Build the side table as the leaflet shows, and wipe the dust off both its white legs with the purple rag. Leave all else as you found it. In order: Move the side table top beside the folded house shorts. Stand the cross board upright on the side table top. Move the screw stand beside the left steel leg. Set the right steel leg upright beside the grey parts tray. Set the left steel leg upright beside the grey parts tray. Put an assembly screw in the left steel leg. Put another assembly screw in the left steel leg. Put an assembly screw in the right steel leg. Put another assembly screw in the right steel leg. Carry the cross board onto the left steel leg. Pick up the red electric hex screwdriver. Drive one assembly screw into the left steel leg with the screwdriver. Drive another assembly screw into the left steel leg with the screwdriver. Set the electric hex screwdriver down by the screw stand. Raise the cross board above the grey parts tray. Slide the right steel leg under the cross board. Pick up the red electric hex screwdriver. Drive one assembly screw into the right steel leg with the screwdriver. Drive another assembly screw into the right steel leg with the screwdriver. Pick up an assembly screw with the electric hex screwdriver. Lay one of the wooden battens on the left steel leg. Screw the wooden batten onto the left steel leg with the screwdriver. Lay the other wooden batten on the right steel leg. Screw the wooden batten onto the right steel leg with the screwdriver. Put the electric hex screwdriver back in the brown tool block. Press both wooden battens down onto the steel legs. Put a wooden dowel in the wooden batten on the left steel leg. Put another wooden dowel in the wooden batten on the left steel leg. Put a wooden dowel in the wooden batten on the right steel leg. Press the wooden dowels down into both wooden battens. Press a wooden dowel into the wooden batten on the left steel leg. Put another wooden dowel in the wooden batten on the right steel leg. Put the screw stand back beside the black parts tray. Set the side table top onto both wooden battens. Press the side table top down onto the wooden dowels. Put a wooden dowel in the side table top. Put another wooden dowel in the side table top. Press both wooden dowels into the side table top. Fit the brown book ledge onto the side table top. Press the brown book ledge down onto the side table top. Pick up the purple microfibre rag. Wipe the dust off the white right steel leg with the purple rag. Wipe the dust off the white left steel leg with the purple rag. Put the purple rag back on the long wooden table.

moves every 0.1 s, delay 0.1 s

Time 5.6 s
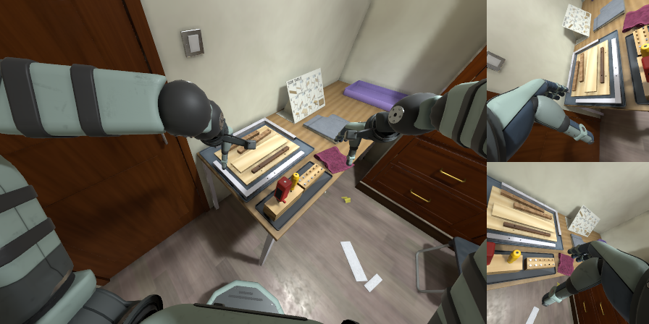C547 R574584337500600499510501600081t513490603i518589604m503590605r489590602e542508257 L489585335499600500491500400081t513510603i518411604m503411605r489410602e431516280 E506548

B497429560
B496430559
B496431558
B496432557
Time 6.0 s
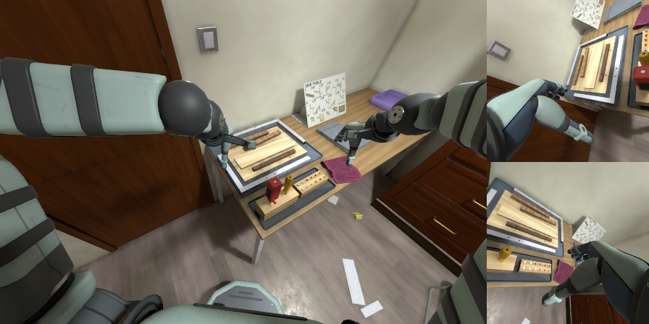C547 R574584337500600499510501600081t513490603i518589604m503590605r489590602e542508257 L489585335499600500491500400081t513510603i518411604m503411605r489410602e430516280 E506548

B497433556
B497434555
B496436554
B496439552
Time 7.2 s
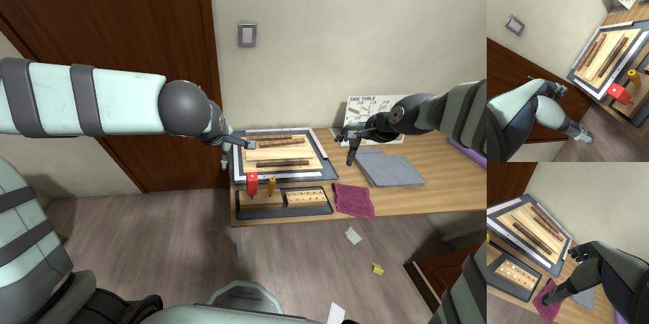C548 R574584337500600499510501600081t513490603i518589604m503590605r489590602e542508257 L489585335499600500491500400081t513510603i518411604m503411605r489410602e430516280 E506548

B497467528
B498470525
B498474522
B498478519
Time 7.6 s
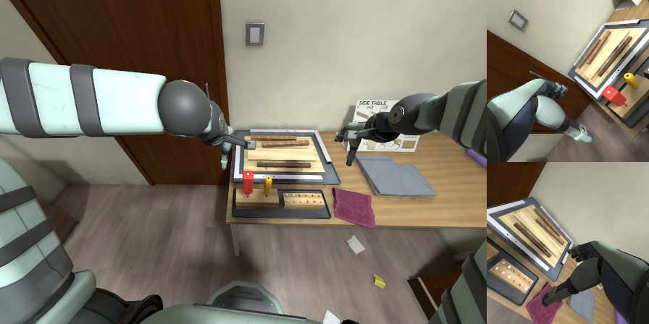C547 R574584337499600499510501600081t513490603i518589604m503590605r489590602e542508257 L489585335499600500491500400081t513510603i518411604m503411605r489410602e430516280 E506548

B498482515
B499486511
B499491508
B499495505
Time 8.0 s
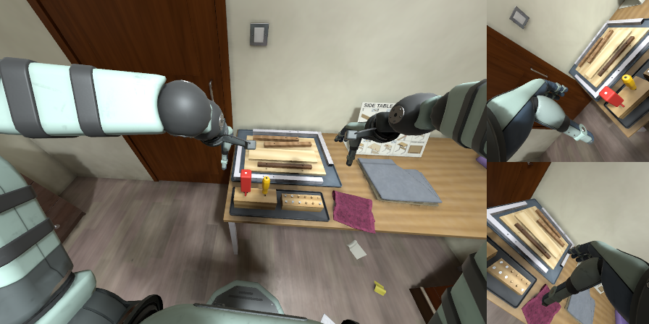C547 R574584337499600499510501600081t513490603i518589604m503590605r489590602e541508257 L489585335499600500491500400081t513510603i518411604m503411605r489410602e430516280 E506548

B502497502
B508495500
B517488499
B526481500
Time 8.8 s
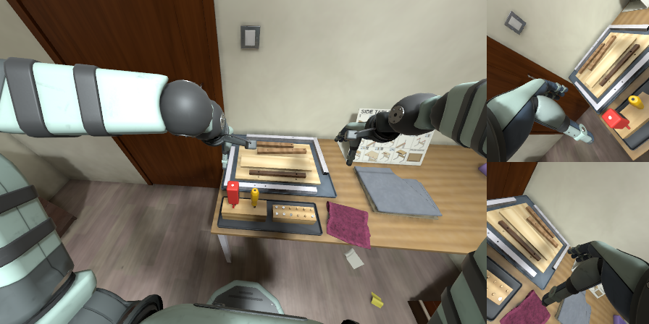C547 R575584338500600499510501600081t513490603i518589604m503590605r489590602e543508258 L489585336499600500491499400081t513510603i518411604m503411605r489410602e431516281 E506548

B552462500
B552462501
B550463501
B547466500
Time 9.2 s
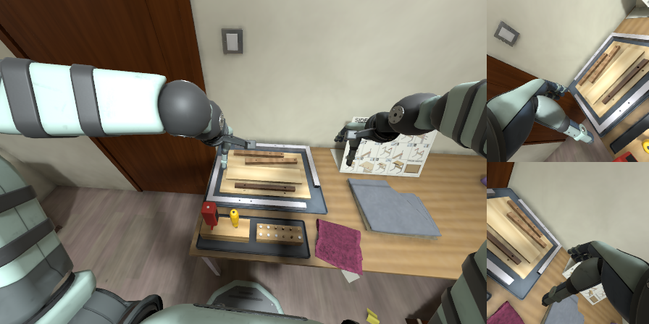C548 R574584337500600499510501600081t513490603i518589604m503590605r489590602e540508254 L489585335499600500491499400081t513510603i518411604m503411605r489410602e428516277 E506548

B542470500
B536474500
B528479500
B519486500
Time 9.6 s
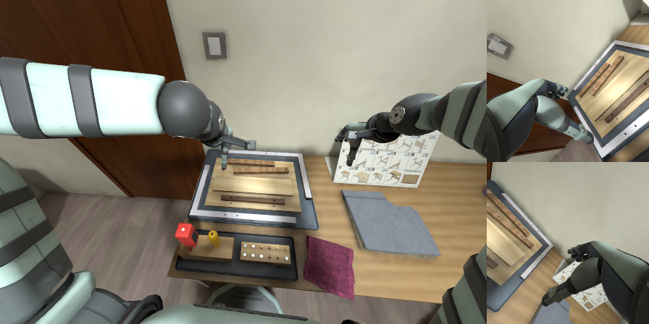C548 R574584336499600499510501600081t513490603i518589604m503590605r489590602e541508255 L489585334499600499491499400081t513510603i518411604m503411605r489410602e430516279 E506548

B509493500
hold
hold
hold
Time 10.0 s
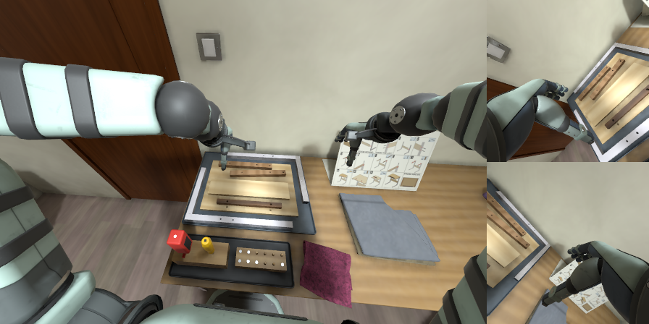C548 R574583336500600499510501600081t513490603i518589604m503590605r489590602e542508256 L489585335499600500491500400081t513510603i518411604m503411605r489410602e430516280 E506548

hold
hold
hold
hold
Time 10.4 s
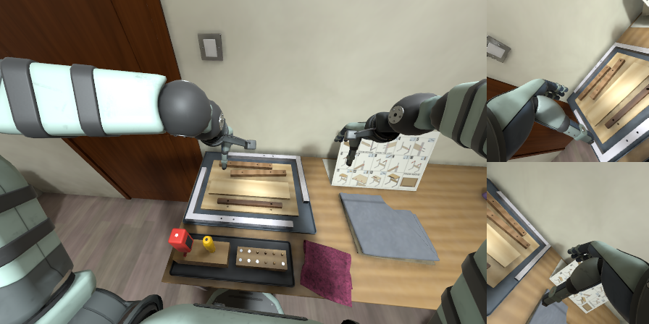C548 R574584337500600499510501600081t513490603i518589604m503590605r489590602e542508257 L489585335499600499491499400081t513510603i518411604m503411605r489410602e430516280 E506548

hold
R499502500500502501500 L498502500500498499500
R498508503499505502500 L496507505498494499500
R497517509497512504500 L492517513496488497500
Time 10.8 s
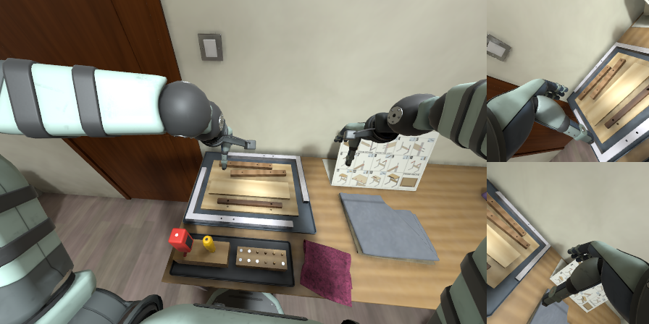C547 R574585338498600498513502599081t513490603i518589604m503590605r489590602e542508259 L489586336500600498495498400081t513510603i518411604m503411605r489410602e431516282 E506548

R495526515495519505500 L488526519494482495500
R493532518494522507500e502512526 L485531522493477494500
R492535518494524508500e508513526 L483533524493475493500
R493535517494525508500e512515527 L483534523493474493500
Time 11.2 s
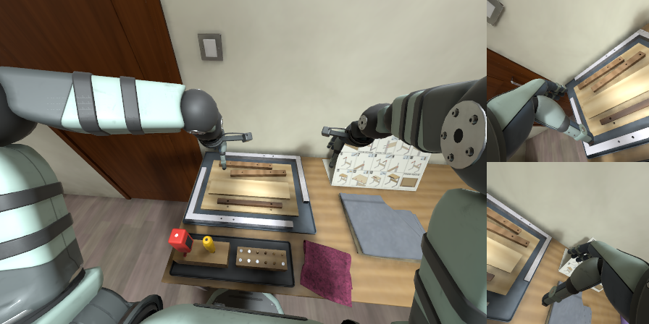C548 R571599345486599492543513589081t513490603i518589604m503590605r489590602e543513268 L483600345511599490526487404081t513510603i518411604m503411605r489410602e434523290 E506548

R493535516494525507500e512518529 L483534523493474493500
R493535517494526508500 L483534523493475494500
R493535517494526508500 L483534523492475494500
R493535517494525508500 L482534523492474493500
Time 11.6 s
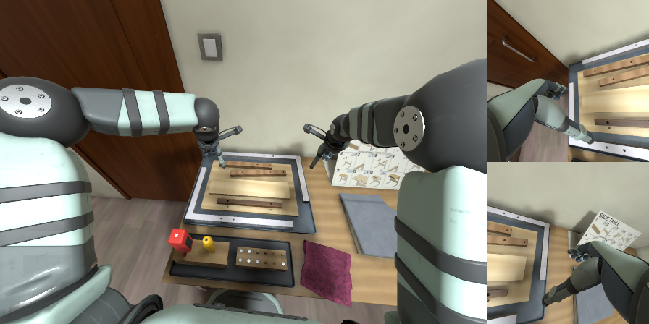C548 R567614353471595490571528564081t513490603i518589604m503590605r489590602e547522281 L476615356525596485558473423081t513510603i518411604m503411605r489410602e436533300 E506548

R493535517494525508500 L482534523493474493500
R493535517494525508500 L483534523493475493500
R493535516494525507500 L483534523493475494500
R493535516494525507500 L483534523493475494500
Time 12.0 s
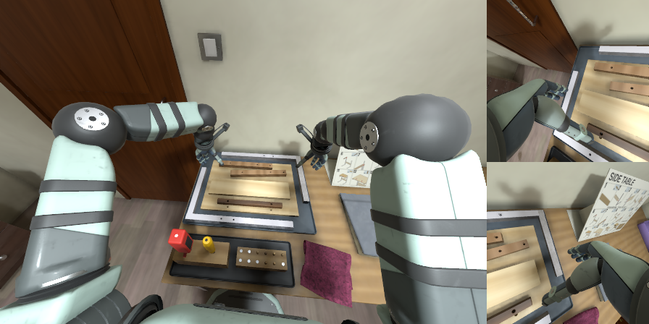C548 R564630361458590495586542530081t513490603i518589604m503590605r489590602e552536293 L469630366541591488579458455081t513510603i518411604m503411605r489410602e439547308 E506548

R493535516494525508500 L483534522493475493500
R495535514495522507500 L485534519494477494500
R495535511496518506500 L488534516495481495500
R496533506498511504500 L493532509497489497500
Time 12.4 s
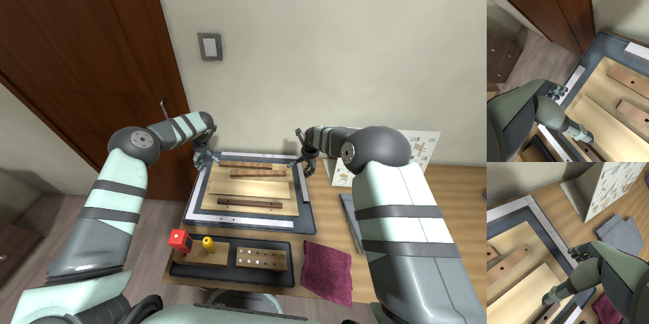C548 R561645367448585503585552497081t513490603i518589604m503590605r489590602e557554301 L462646375552585494585448489081t513510603i518411604m503411605r489410602e447564313 E506548

R498532502499505501500 L498531503499495499500
R499529499 L500529499
R499526498 L500526498
R499517499 L500518498
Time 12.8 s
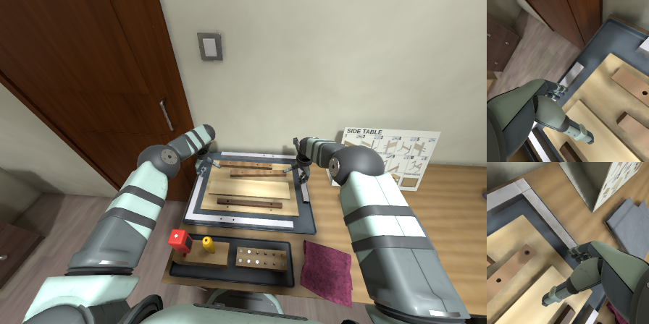C548 R560659368448585504585553493081t513490603i518589604m503590605r489590602e557566304 L462659377553585496584447493081t513510603i518411604m503411605r489410602e452576314 E506548

R500509499 L500509498
R500503498 L500503497
R500500498
hold
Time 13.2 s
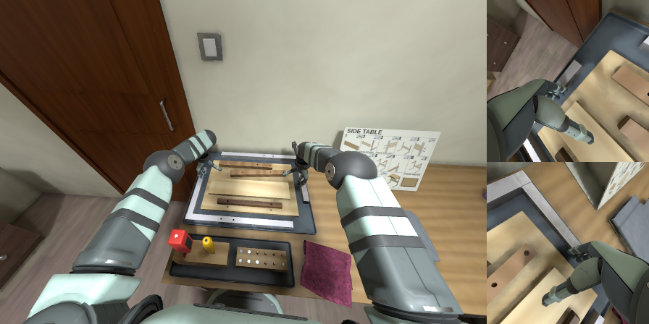C548 R560662368448585504585553493081t513490603i518589604m503590605r489590602e557569304 L462662377553585496585447493081t513510603i518411604m503411605r489410602e452578314 E506548

hold
hold
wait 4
R500498497 L499498495
hold
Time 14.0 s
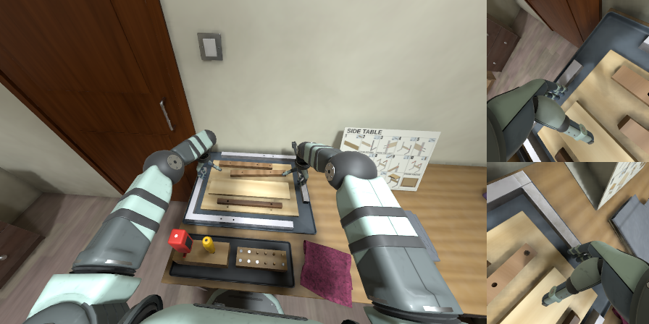C548 R560662368448585504585553493081t513490603i518589604m503590605r489590602e557569304 L462662377553585496585447493081t513510603i518411604m503411605r489410602e452578314 E506548

L499498496
L500499496
hold
R500499498
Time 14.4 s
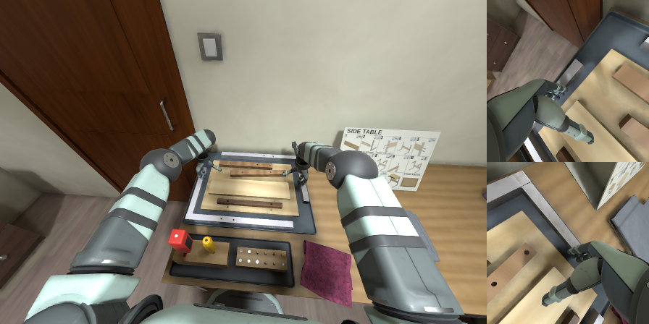C548 R560661368448585504585553493081t513490603i518589604m503590605r489590602e557568304 L462661376553585496585447493081t513510603i518411604m503411605r489410602e451577314 E506548

hold
R500501498 L500501497
R499504497500500501500 L500505496
R499509497 L500510495
R499513497 L500512495
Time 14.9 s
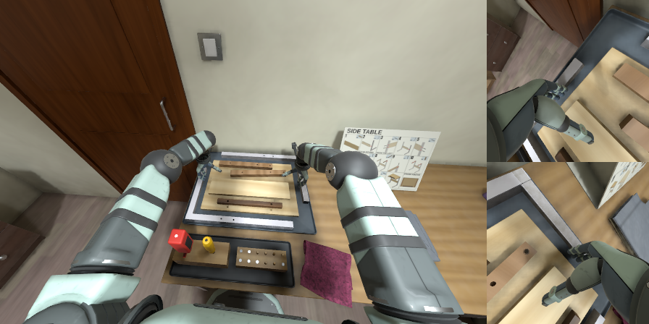C548 R560663368447585504584553493081t513490603i518589604m503590605r489590602e558569304 L462664376553585496585447493081t513510603i518411604m503411605r489410602e451578314 E506548

R498514496 L500514495
R498512497 L500513495
R499511498 L500511496
R500510498 L500511497
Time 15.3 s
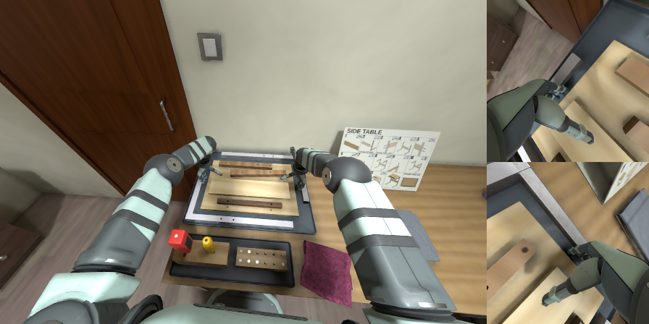C548 R559669367447585504584553493081t513490603i518589604m503589605r489590602e557573304 L462669375553585496585447493081t513510603i518411604m503413606r489410602e451581314 E506548

R500509498 L500510498m500497499
R500507499 L499508498
R499506498m500503500 L500506497m500496500
R499506498500500501500m501504500 L501505497499500499500m500494500
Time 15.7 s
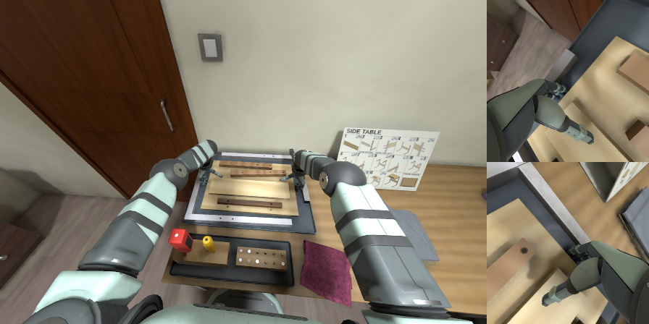C547 R559671368448585505585552493081t513490603i518589604m503586605r489590602e557577305 L462672376552585496585448493081t513510603i518411604m504414605r489410602e454586315 E506548

R499506499m500505500 Lm500493500
Rm500507499 L501505498
Lm499491499
Rm501509499
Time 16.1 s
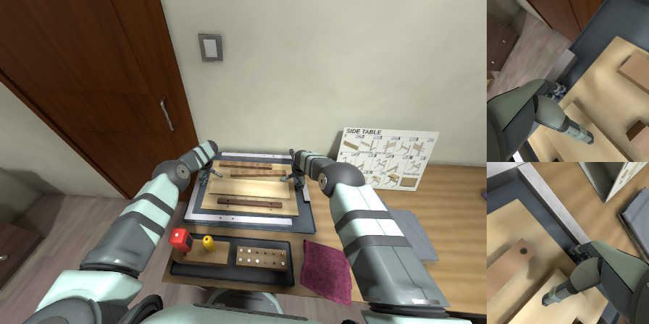C547 R559672369448585505585552493081t513490603i518589604m503586605r489590602e557578306 L462672376552585496585448493081t513510603i518411604m503414606r489410602e455587315 E506548

R498505498 Lm500490499
R498504498m501510499 L501504497m500489499
R497502499m501511499 L502502497i500499500m500488498
R496500499 L503500498m499488498
R494498499m501511498 L505498498m499488498
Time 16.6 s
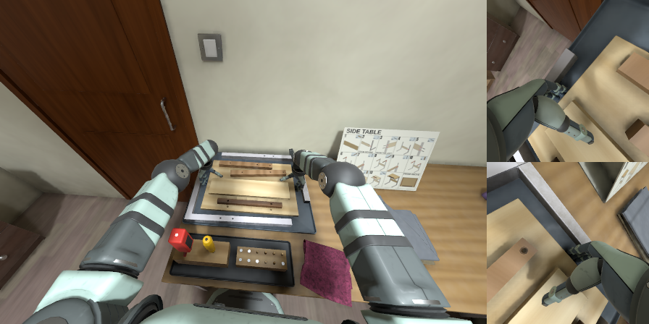C547 R559671368448585504585552493081t513490603i518589604m503588606r489590602e557577305 L463672375552585496585448493081t513510603i518411604m504412605r489410602e454586314 E506548

R492499499m501510498 L507499497m499489498
R491500499 L508499497
R490500499 L510500496
R488501499i500497501m502502500 L512501496i500503501m499496499e509507498
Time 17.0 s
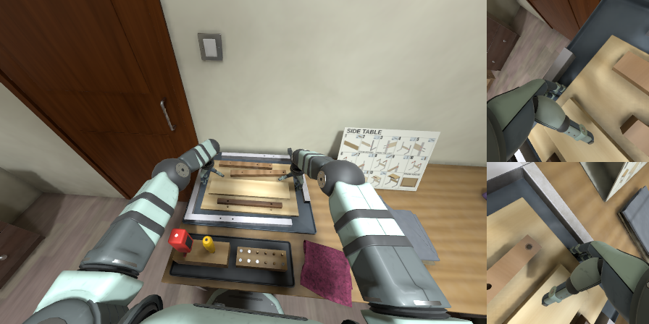C548 R556670368448585505585552492081t513490603i518593603m503596604r489593601e555576305 L465671375552586496585448494081t513510603i518407603m503405604r489407601e455585314 E506548

R486501499i500495502m502499501r500497501 L514501496i500505502r500503501
R485501499i500492503m501496501r500494502 L515501496i500507503m500501500r500505502
R483502500i499489504m501494502r500492503 L517501496i500510504m500504501r500508503
R483502500i499487505m501491502r500489504 L517501495i500513505m500507502r500510503
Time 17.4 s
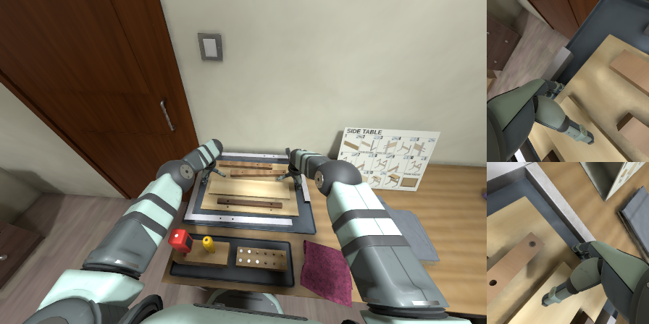C548 R555670368449586505586551492081t513489603i518598600m504600603r490597599e554576305 L466671375550586496586450494081t513511603i518403600m503400602r489403600e457586313 E506548

R483501499i500484506m501488503r500487504 L517501495i500516506m500510503r501512504
R483501499i500482507m501485504r500485505 Li500519507m500513504r501514505
Ri500480507m500483504r500483505 Li500521507m500515504r500516505
Ri499478508m500481504r500481505 Li500523508m500517505r500518505
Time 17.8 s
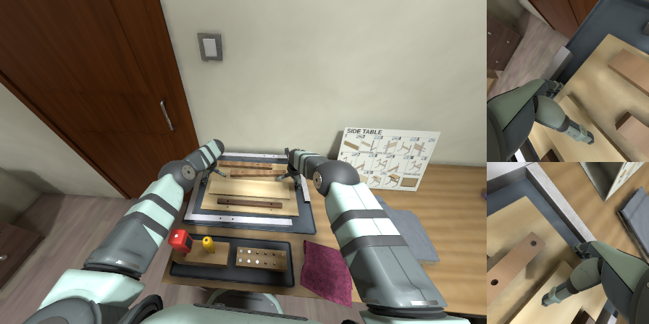C548 R555670368450587505586550491081t513489603i518598600m504600602r489598599e553576304 L467671375549587496587451494081t513511603i518401600m503399602r489401599e458586313 E506548

Ri499476508m500480504r500480505 Li500524508m500519505r500519505
Ri499475508m500479504r500479505 Li500526508m500520504r501520505
Ri499475507m500478503r501479505 Li500526508m500521504r501520505
Ri500474507m500478503r501479505 Li500527507m500521503r501521505
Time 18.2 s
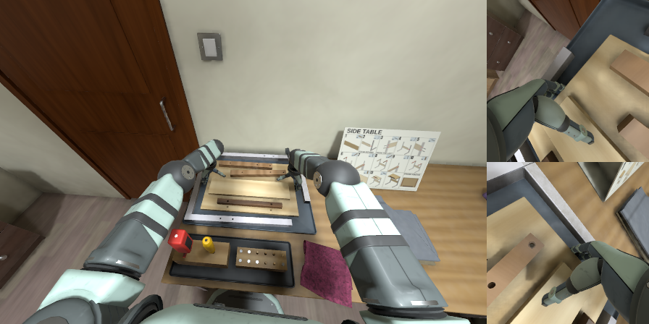C548 R555671368451587505587549491081t513489603i518594602m504596604r489594600e553576304 L466671374549587497587451495081t513511603i518406602m503404604r489406600e458586313 E506548

Ri500474507m500477503r501479505 Li500527507m500522503r501521505
Ri499473506m500476503r501478505 Li500526506m501521502
Ri499473506m500476502 Li500526506m501521502r501520504
Ri499473506m500476502r500478504 Li500526506m500522502
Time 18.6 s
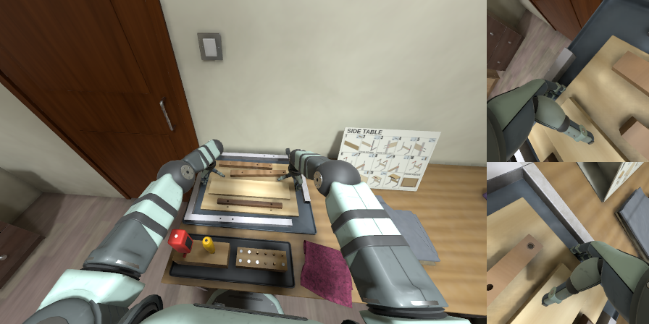C548 R556671367451587505587549491081t513490603i518592603m504594605r490592602e553576304 L465671374548588497587452495081t513510603i518409603m503407605r490409602e458586313 E506548

R477498500m500476502 L523497495i500527505m500522502
R477493500i499473505m500475501 L523493495
R476489499i499473505r501479503 L524489495i499528505m500523501r500520503
R500499497501500500500t500502501i499470505m500473500r501476502 L499499495500500500500m500524501
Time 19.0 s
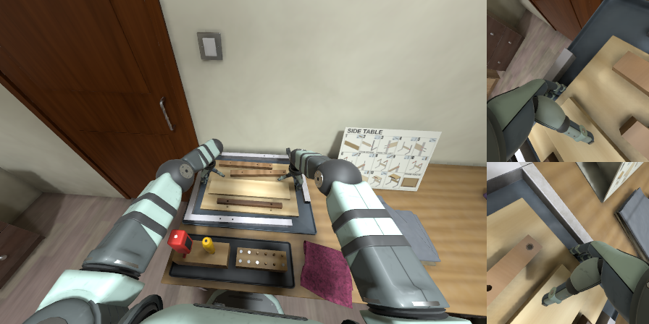C548 R556670367451587505587549491081t513490603i518591604m503592605r489591602e554575303 L465671374548588497587452495081t513510603i518408603m504407605r490408602e457585312 E506548

R500502497i499469505m500472500 Li499529505r500521503
Rm500478499 Lm500518500
Ri500483501m500487498r500491500 Li499517502m500511500
R487498500500499503500i500486501m500490498r500494500 L511497496i499515502m500510500r500508501
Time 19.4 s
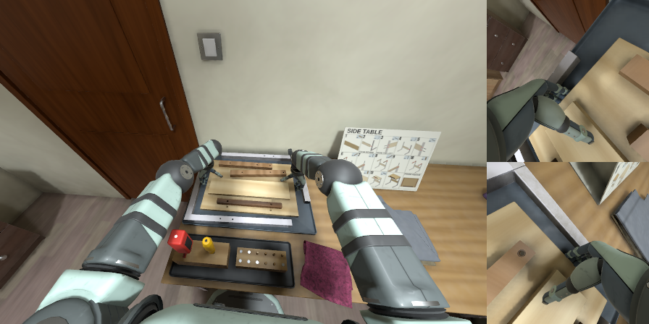C548 R560671367454588505588547490072t513492604i517577608m503577606r490576604e554575304 L462672374546589497589454495078t513510603i518419607m504419606r490420604e457586313 E506548

Ri500489501m500492499r500497500 Li499513502m500508501r500506501
R487497499i500491501m500494500r500499500 Li499511501m500506500r500504501
Ri500492501m500495500r501500500 Li499509501m500505500r500503500
Ri500492501m500496500r500501500 Li499508501m500504500r500502500
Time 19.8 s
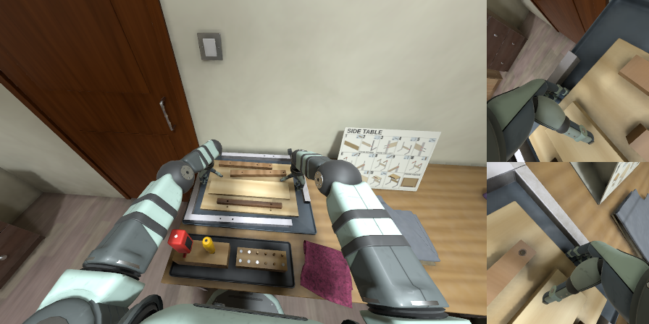C548 R559671367454588505588547490075t513492604i518580607m503580606r490579604e554576304 L462671375546589497588454495079t513510603i518419607m503418606r489418604e457586313 E506548

Ri500493501m500496500r500502500 Li500507501m500503500r501500500
Ri499493501m500496501r500502500 Li500505501m500501500r500498500
Ri499493501m500496501r500502500 Li500504501m500501500r500497500
Ri500493501m500496501r500502500 Li499504501m500500501r500497499
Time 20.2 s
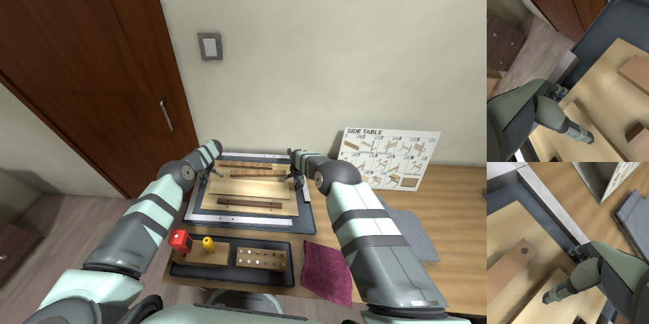C548 R558670367453588505588547490079t513492604i518583606m503584605r490583603e554576304 L463671375547588497588453495081t513510603i518417606m503415606r490415604e458586313 E506548

Ri500494502m500496501r499502499 Li499504501m500501501r500498499
Rm500497501 Li499504501m500501501r500498499
Ri500494502r500502499 Lm500502500r500498499
R494498499500499504500t500499499i500495501m500498500r500503500 L505498495500501496500i500504501m500502500
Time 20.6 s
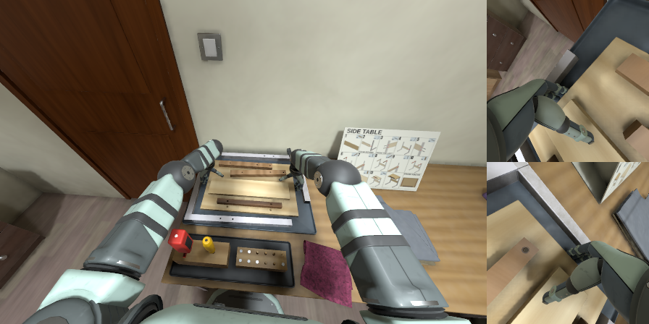C548 R558670367453588505588547490081t513492604i518585606m503586606r489586602e554576304 L463671375547588497588453495081t513510603i518413605m503412606r490412603e458586313 E506548

R494496499501497507500t500498499i500497501m500499500r500504500 L505496495500502492500m500502500r500499500
R493496499501496508500m500499501 L505496496500502491500i499504500r500499500
R492499499501497506500i500497501m500499501 L507499496500502494500i499504500
R493502500t500499500i500496501m501498501 L508501496i499503500
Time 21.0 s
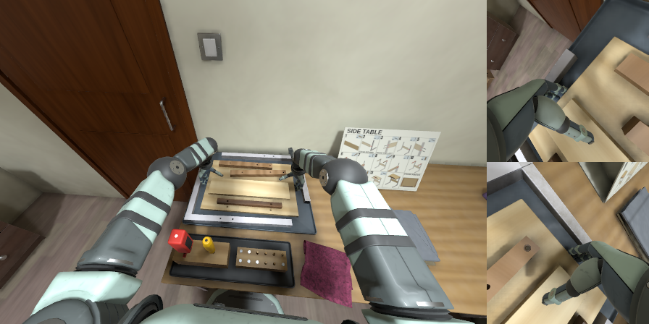C548 R558670367447585504584553493081t513490603i517589604m503590605r489590602e557575304 L463670375553584496584446493081t513510603i518412604m503410605r490410602e452584314 E506548

Li500503500
R493501499 L507501496i500503500
Li500503500
Li500503500
Rm500496501 Li500502500
hold
Ri501495501 L507501496i499502500
R492501499 L508501496i499501500m500505501
R490501499m500495500 L509501496
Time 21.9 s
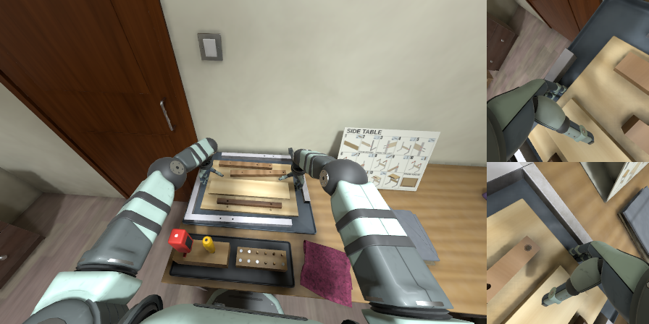C548 R557670368447585504584553493081t513489603i517589604m504590605r489590602e557575305 L464671375553585496584447493081t513511603i518410604m503409605r490410602e453584314 E506548

R488500500 L512501496i500501500
R485500500i501495501 L514501496
R482501500m500494501 L517501495i500502500m500508502
R480501500i501492502m500492502 L519501495i500504501m500510502r500504501
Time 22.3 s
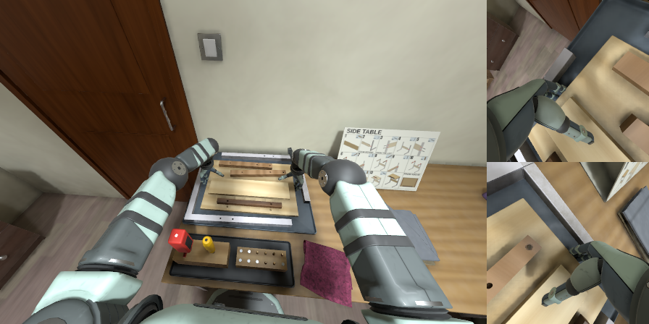C548 R556670368448585505585552493081t513489603i517592603m503593604r489592601e555575305 L465671375552585497585448493081t513511603i518407602m503406604r489407601e454584314 E506548

R478501500r501496501 L521501495m500512503
R476501500i501488503m500488503 L522501495i500508502m500515503r500508503
R475501500m500485503r500493503 L524501494i500510503m500518504r500510504
R474501500i501485505m500483504r500490503 L525501494i500512504m500520504r500512504
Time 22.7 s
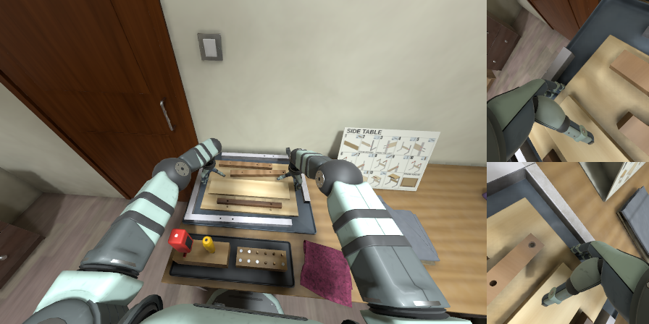C548 R555670368449586505586551492081t513489603i518596601m503598603r490597600e554575305 L466670375551586497586449494081t513511603i518402600m503401602r489402599e456584314 E506548

R474501500i501483505m500480504r500488504 Li500514505m500523505r500514505
Ri501481506m500478504r500486505 L524502494i500516505m500526504r500516505
R500499498500500500500t500502501i501478507m500473504r500483505 L500499497500500500500i500517506m500528504r500518505
Ri501476507m500471504r501481505 Li499518506m500530504r500519506
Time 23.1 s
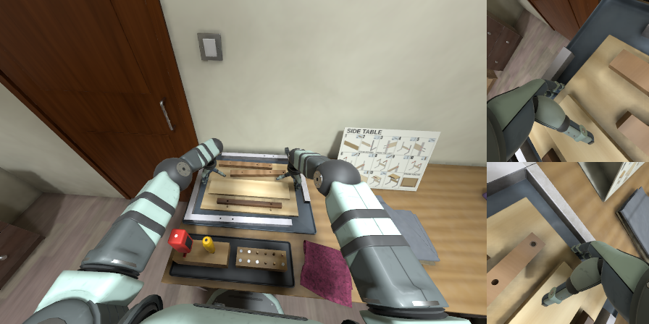C548 R555670368451587505587549491081t513489603i518596601m504598603r489596600e553575304 L466670374549587497587451494081t513511603i518403601m504402603r489403600e456584314 E506548

Ri501481504m500476501r500484502 Li499514504m500525502r500516504
Ri501487502m500481500 L510496496i500509502m500520501
Ri500489501 Li500507501r501509501
Ri500491501m500484499r500493501 Li500505501m500518501r501508501
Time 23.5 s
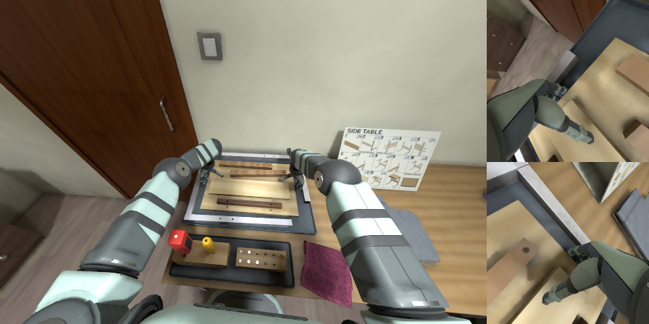C548 R558670367453588505587547490080t513491604i519584606m504585606r490584603e554575304 L463671374547588498588453494081t513510603i518414605m503413606r489414603e455584313 E506548

R490496500501497506500t500498499i500495500m499487500r500497501 L509496496500502493500i500504501m500517501r501507501
R493495499502495510500i500496500m499488500r500498501 L505496496499503490500i500503500r501506501
R493495499i500498500m500489501r500499501 L505497496499502492500m500516500r501505501
R493496500501498505500i500499500m500490501r501500501 L506497496500501495500i500501500r500503501
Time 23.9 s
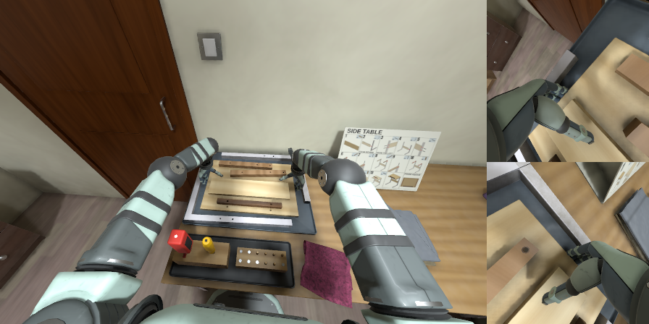C548 R559670367447585504584553493081t513490603i518584606m503585606r489584603e558574304 L463670374553585496585447493081t513510603i518414605m503414606r490415603e451583314 E506548

R492497500i500500499m500491500r501501500 Li500500499m501513500r500502500
Ri500501499m500492500r501502500 Li500499499r500501500
Ri500501499r500502500 Li500497498m500512500r500500499
Ri501501499m501492501r500502500 L508498497i500497498m500511500r500499500
